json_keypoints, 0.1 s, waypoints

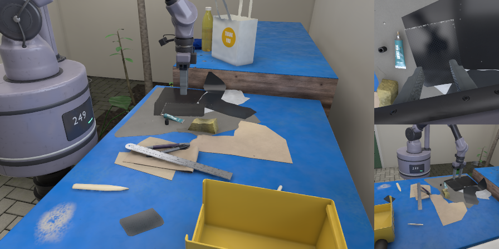R 409 306 91, 0 -1 -100, -18 98 0, 50. Camera 667 -658 477, -22 85 -48, 97 25 0
{"arm": {"points": [409.0, 306.6, 211.4, 414.8, 271.3, 91.5, 402.3, 340.5, 91.2]}}

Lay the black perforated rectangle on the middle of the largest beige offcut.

{"arm": {"points": [407.0, 307.2, 193.5, 413.6, 273.1, 73.3, 400.5, 342.2, 73.6]}}
